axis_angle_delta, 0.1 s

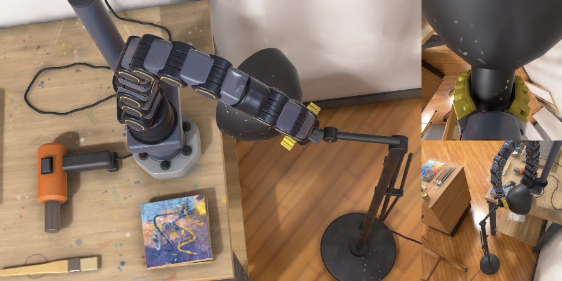R 313 -86 1147, 3 32 -95, 69 68 25, 59. Camera 268 -557 2437, -10 34 -94, 99 -8 -13

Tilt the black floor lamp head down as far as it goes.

position: 0.6 -0.2 -1.1; rotation: -0.19 -0.98 0.00 9.0; gripper: 4.6
